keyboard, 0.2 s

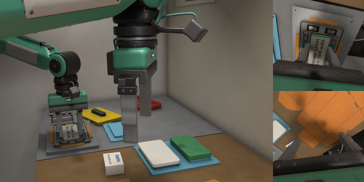R -1 159 443, 0 100 0, -21 0 -98, 110. L -211 325 824, 0 100 0, -96 0 -28, 46. Base. Camera 353, -1 24 97, 100 3 0

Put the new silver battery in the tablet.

L> x6
